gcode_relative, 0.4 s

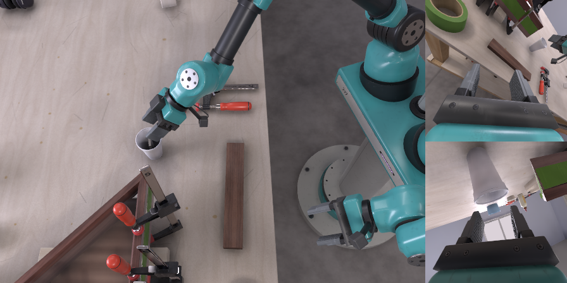R 808 -97 1038, 76 11 -64, 3 98 20, 53. L 509 284 1050, 84 -24 -49, -1 -91 41, 59. Camera 758 446 1923, -9 -45 -89, -95 30 -6

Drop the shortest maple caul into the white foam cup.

T1 G91 G1 X-43.1 Y-6.5 Z48.1 A0.0 B0.0 C0.0 S59.9
